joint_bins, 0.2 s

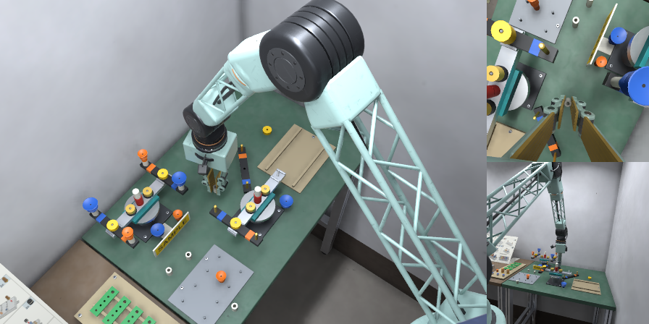R joints 8 42 108 -1 29 68, 767 -101 54, 0 -1 -100, 96 26 0, 15. Torso joints 150. Base. Camera 240 432 1312, 34 -43 -84, -80 -60 -1

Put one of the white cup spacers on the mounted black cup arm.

128 117 126 131 141 109 10 128 128 128 128
